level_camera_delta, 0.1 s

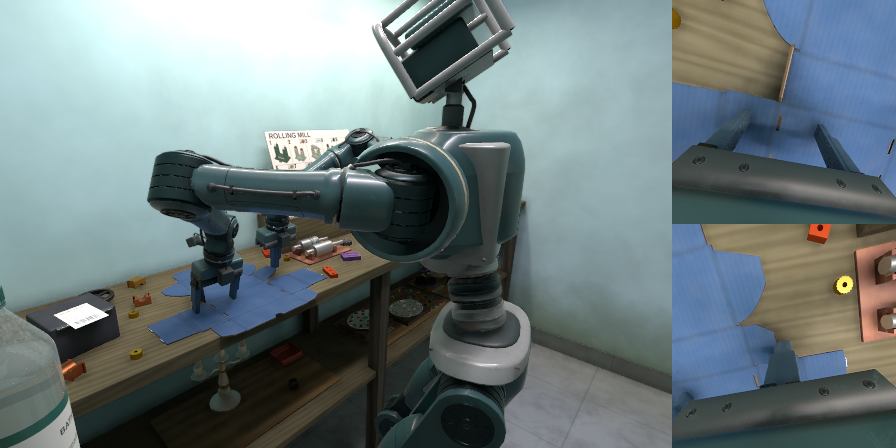R -181 414 1041, -11 98 18, 69 -5 72, 0. L -297 433 840, -20 96 18, 68 0 74, 89. Base. Camera 449, 0 27 96, 100 0 0

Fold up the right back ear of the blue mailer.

R485485483494499506500 L500510500500500500501 B500500500
